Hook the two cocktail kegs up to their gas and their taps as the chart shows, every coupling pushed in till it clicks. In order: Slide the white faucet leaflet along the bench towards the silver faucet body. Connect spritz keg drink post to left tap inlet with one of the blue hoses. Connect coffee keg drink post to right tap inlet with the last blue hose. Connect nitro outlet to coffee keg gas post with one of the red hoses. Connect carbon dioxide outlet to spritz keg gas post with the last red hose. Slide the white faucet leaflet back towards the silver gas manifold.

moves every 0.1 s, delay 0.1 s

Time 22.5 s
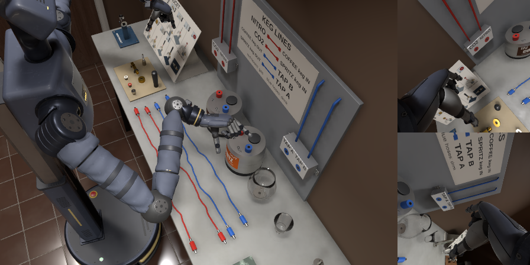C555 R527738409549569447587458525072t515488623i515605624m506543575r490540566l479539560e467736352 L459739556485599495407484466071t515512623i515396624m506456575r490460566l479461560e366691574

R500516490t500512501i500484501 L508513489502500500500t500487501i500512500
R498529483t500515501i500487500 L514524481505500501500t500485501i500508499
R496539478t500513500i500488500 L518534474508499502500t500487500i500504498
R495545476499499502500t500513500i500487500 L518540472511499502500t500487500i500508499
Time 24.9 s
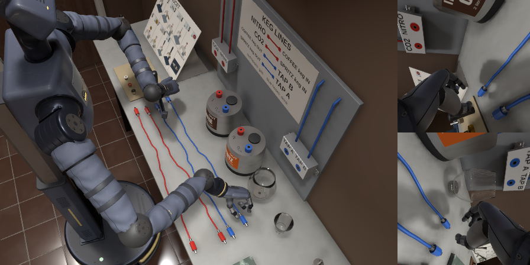C555 R539805376530577443589500546018t515523624i515569625m506543574r490540566l478539560e454736336 L462804522470577557412500453018t515476624i515431625m506457574r490460566l478461560e416735548

R502522499t501507499i501494499m500500498r500500498l501500499 L500524500t500496499i500504499m500500499r500500499l501500499
R501522500t499497501i499504501m500500501r500500501l500500501 L500523500t499503501i499496501m500500501r500500501l500500501
R500518499 L500519501t500503501
R500514500 L499514500e502504496
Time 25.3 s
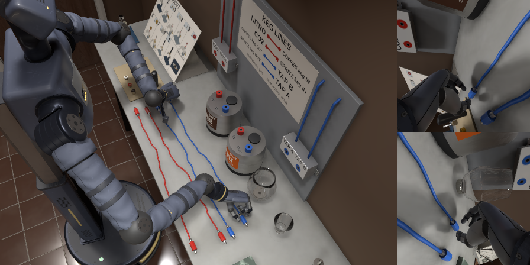C555 R539814376530577443589500546013t515527624i515567625m506543573r490540566l479539559e454740339 L462814523470577557412500453014t515473624i515433625m506457573r490460566l479461559e415739544

R500509500 L499510500
R499505501 L500505500
hold
hold
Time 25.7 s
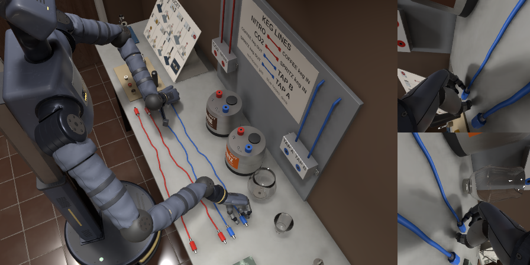C555 R539817376530577443589500546017t515524625i515569625m506543574r490540566l479539560e453742341 L462817523470577557412500453017t515476625i515431626m506457574r490460566l479461560e416740543

Rt500506500i500495500 Lt500494500i500505500
Rt500507500 Li500506500
Rt500507500i500494500 Lt500494500i500506500
Rt500505500i500494500 Lt500495500i501506500
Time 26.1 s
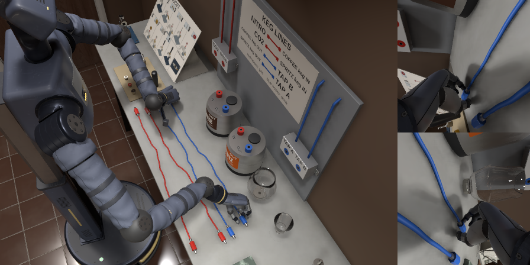C555 R539817376530577443589500546009t515530625i515565626m506543574r490540566l479539560e453742341 L462817523470577557411500453009t515470625i515436626m506457574r490460566l479461560e416740544

Rt500505500i500494500 Lt500495500i501506500
Rt500502499i500498499 Lt500499500i500502500
Rt501511496i502489496m500500499r500500498l500500499 Lt501491497i501511496m500500499r500500499l500500499
Rt502520492i503481492m500500497r500500497l501500497 Lt502481493i503519492m500500497r500500497l501500497
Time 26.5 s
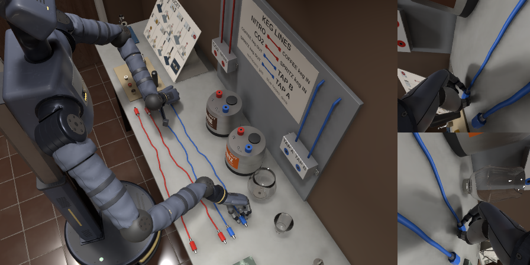C555 R539817375530577443589500546006t515532624i515562625m506543574r490540566l478539560e453742340 L462817523470577557411500453006t515469625i515439626m506457574r490460566l479461559e416740544

Rt503526490i505475490 Lt503474489i505525489
Rm500500497r500500497l501501497 Lm500500497r500500497l501499497
Rm500500497r500500497l501500497 Lt503474490m500500497r500500497l501500497
Rm500500497r500500497l500500498 Lm500500497l500500498
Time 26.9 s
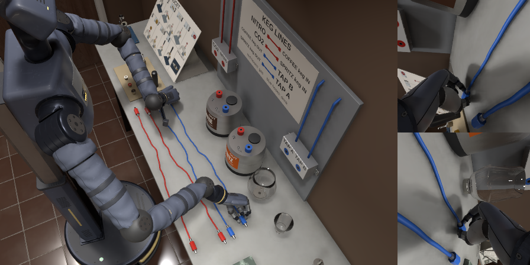C555 R539817375530577443589500546004t515533624i515561625m506544570r490540562l479540556e453742340 L462817523470577557411500453004t515467624i515440625m506456570r490460562l479460556e416740544

Rm500500497r500500497l500500498 Lm500500497r500500497l500500498
hold
Rm500500497r500501497l500501498 Lm500500497r500499497l500499498
L500500500
Rm500500497r500501498l500501498 L500501500m500500497l500499498
Lr499499498
hold
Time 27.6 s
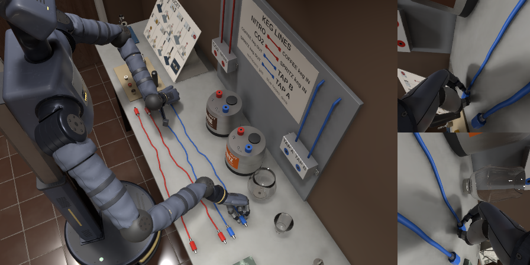C555 R539817375530577443589500546004t515533624i516561625m507544565r490541557l478541552e453742340 L462817523470577557412500453004t515467624i516440625m506456565r490459557l478459552e416740543

Rm500501498r499501499l500501499 Lm500499498r500499499l500499499
hold
R499495501 L499496499r500498499
R496488503r500501499 L496489495
R492476505500499500500e500488488 L497477489498500499500
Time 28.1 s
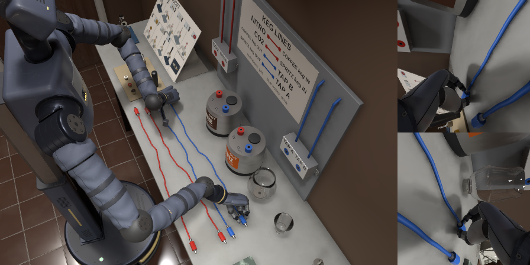C555 R539816376530577443589500546005t515533624i516561625m507545562r490542556l478542551e453741339 L461816522470577557411500453005t515467624i516440625m506455562r490457556l478458551e416740544

R487463508499496500500e500481481 L500466480493501498500
R487454509497492501500 L505461474489502496500
R488454508496488502500 L510462470487502495500
R492457507495485502500 L516464469485501494500e507490503
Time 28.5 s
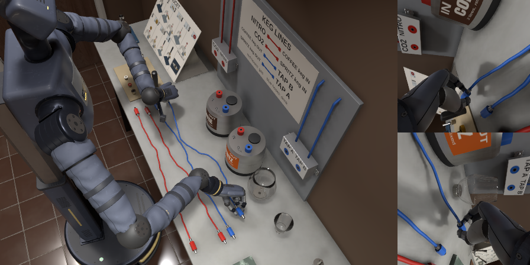C555 R534799379534575444584502554005t515533624i516561625m507545562r490543556l478542551e453732330 L463802513475584548410499456005t515467624i516440625m506455562r490457555l478458551e417736547

R496463506495483502500 L520468468484501494500e509491500
R499470505495483502500 L523471468484502494500e510493498
R502474504495483502500 L524473467483502494500
R504477504495483502500 L526474467483502494500
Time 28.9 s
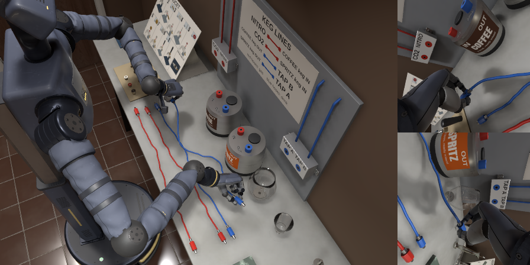C555 R533784382546572448568509573005t515533624i516561625m507545562r490543556l478542551e453721324 L472789498485595527409497458005t515467624i516440625m506455562r490457555l478458551e421732546

R505480504495483502500 L527476468484502494500
R507482504495483502500 L527478468484502494500
R508484503495483502500 L528480468483502494500e510498492
R510486503495483503500 L529481468483502494500e510498491
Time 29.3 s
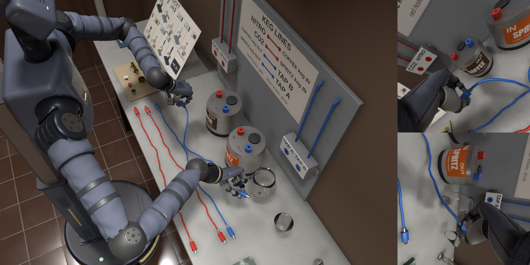C555 R536775384557569456547517587005t515533624i516561625m507545562r490543556l478542551e454714321 L485779483494600503408496462005t515467624i516440625m506455562r490457555l478458551e425732543

R511488504495483503500 L530482468483502493500e510501489
R512488505495483502500 L530483468483502493500e509503488
R513489506495483502500 L531484468483502493500e509504486
R514490506495483502500 L531486468484502493500e508505484
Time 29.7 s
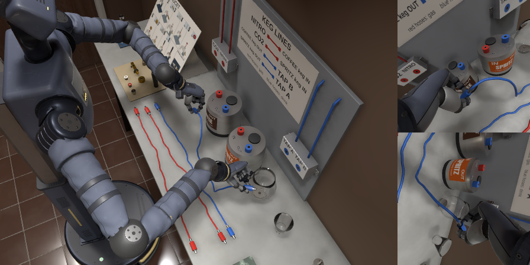C555 R541770386565568466523525594005t515533624i516561625m507545562r490543556l478542551e457709321 L499771468504597478406496466005t515467624i516440625m506455562r490457555l478458551e430733537

R516492507495483502500 L531488468484502494500e508506483
R517492508495483502500 L532489468483502494500e508506481
R519493510495483502500 L533490467483502493500e508507480
R521493514495483502500 L533492467483502493500e508507477
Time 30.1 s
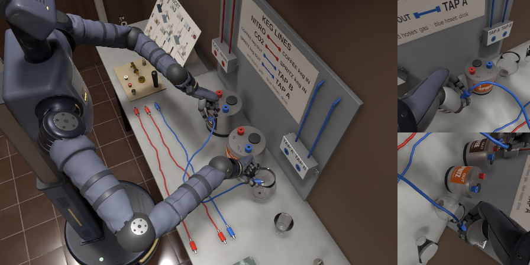C555 R548766390570568478498533594005t515533624i516561625m507545562r490543556l478542551e463707326 L513765453511588454405497470005t515467624i516440625m506455562r490457555l478458551e434735529

R523494516495483502500t504525490 L533494467483501493500e508507475
R527493520495483501500 L534498467484501493500
R530494525495483501500 L534501467484502493500
R528495526496486501500 L529504472486501495500
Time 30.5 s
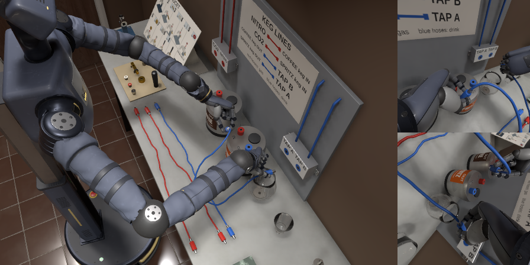C555 R559764399572568491473540588004t515533624i516561625m507545562r490543556l478542551e473708338 L529762437518573434404499473005t515467624i516440625m506455562r490457555l478458551e438737517

R521497521497491501500 L520506480491500496500
R511498513498495501500 L511504489495500498500
R503498505 L503502496
hold
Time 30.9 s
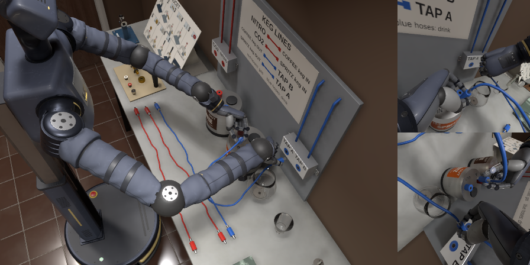C555 R567763407572570498462542582004t515533624i516561625m507545562r490543556l478542551e479708347 L537763430520564425403500474005t515467624i516440625m506455562r490457555l478458551e440738510

R499500499500500499500
L500500500
hold
hold
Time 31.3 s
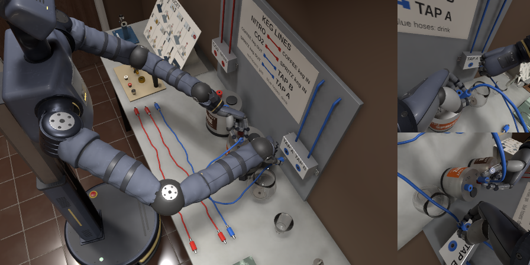C555 R567763406572569498462542582004t515533624i516561625m507545562r490543556l478542551e478708347 L537764430520564426403500474005t514467624i516440625m506455562r490457555l478458551e440738510

Lt505474490
hold
hold
hold
